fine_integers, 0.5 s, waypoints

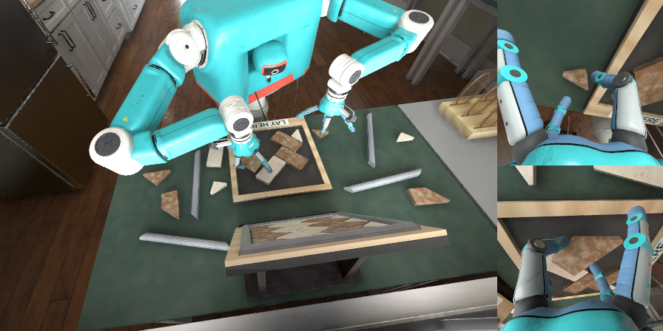R 286 -241 59, -5 16 -99, -26 95 16, 48, tips 0 -31 123, 83 0 119, 0 31 123, -82 0 118. L 332 61 55, -6 -4 -100, 55 -83 0, 47, tips 0 30 123, 96 0 108, 0 -30 123, -96 0 109. Base. Camera 658 -485 629, -50 32 -81, 60 80 -5
28619,-24137,5913,4125,-30760,-2521,4782,0,-3059,12296,8273,0,11852,0,3064,12298,-8208,0,11825,33210,6054,5490,29900,9009,-1030,4666,0,3017,12298,9613,0,10840,0,-2989,12307,-9590,0,10852,0,0,0

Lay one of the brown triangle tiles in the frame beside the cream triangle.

28585,-24234,4874,4107,-30763,-2533,3285,0,-2500,12139,8264,0,11860,0,2286,12077,-8216,0,11818,33118,6049,2788,29899,9009,-1030,4713,0,3026,12296,9582,0,10872,0,-3039,12302,-9574,0,10856,-7,-2,-2
